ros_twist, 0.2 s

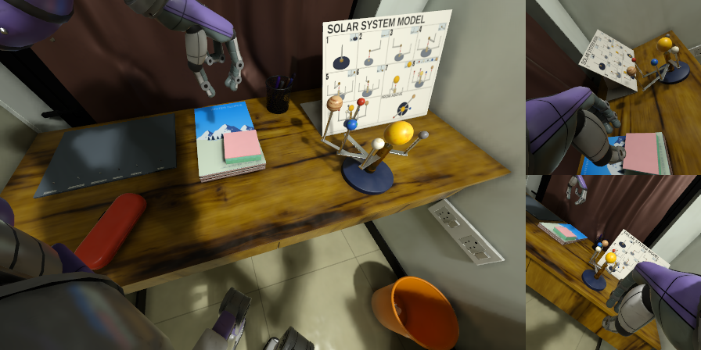R 400 -339 202, 17 20 -97, 62 74 26, 14, tips 15 32 125, 21 61 126, 4 61 126, -12 62 122. L 430 272 240, 1 0 -100, -94 34 -1, 29, tips 15 -25 125, 24 -69 126, 7 -68 126, -10 -40 66. Base. Head 30 55. Camera 181 36 422, 50 29 -82, 50 -87 0

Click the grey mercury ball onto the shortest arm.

right_twist: {linear: {x: 0.000, y: 0.000, z: 0.000}, angular: {x: 0.00, y: 0.00, z: 0.00}}
right_gripper: {position: 0.015}
right_thumb: {thumb_x: 0.000, thumb_y: 0.000, thumb_z: 0.000}
right_index: {index_x: 0.000, index_y: 0.000, index_z: 0.000}
right_middle: {middle_x: 0.000, middle_y: 0.000, middle_z: 0.000}
right_ring: {ring_x: 0.000, ring_y: 0.000, ring_z: 0.000}
left_twist: {linear: {x: 0.002, y: 0.002, z: -0.014}, angular: {x: 0.00, y: 0.00, z: 0.00}}
left_gripper: {position: 0.029}
left_thumb: {thumb_x: 0.000, thumb_y: 0.000, thumb_z: 0.000}
left_index: {index_x: 0.000, index_y: 0.000, index_z: 0.000}
left_middle: {middle_x: 0.000, middle_y: 0.000, middle_z: 0.000}
left_ring: {ring_x: 0.000, ring_y: 0.000, ring_z: 0.000}
cmd_vel: {linear: {x: 0.000, y: 0.000}, angular: {z: 0.00}}
head: {pan: 0.00, tilt: 0.00}
